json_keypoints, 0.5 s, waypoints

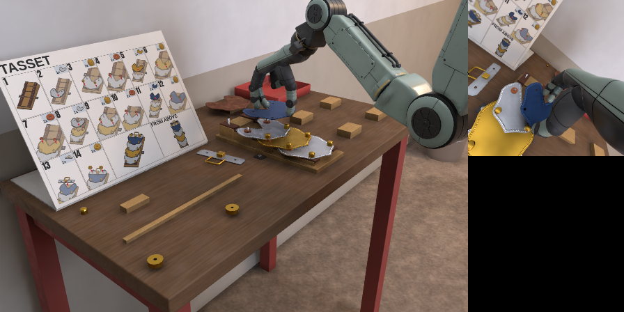R 586 -3 889, -1 -1 -100, 99 15 -1, 68, tips 19 7 149, 30 99 150, 9 88 150, -14 51 68. Base. Camera -190 783 1277, 69 -58 -43, -65 -76 -1
{"arm": {"points": [586.4, -2.6, 1008.8, 542.3, -10.1, 889.2, 628.8, 3.1, 888.5], "thumb": [19.4, 7.0, 148.9], "index": [30.1, 99.2, 150.0], "middle": [9.1, 88.2, 149.8], "ring": [-14.2, 51.4, 67.6]}, "base": [0.0, 0.0, 0.000]}

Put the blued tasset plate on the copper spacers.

{"arm": {"points": [619.6, 49.5, 1004.1, 583.2, 44.4, 884.2, 655.4, 55.0, 884.0], "thumb": [19.6, 17.7, 148.9], "index": [30.5, 94.9, 149.8], "middle": [8.3, 81.0, 147.7], "ring": [-14.3, 51.4, 67.6]}, "base": [0.1, 0.0, 0.000]}
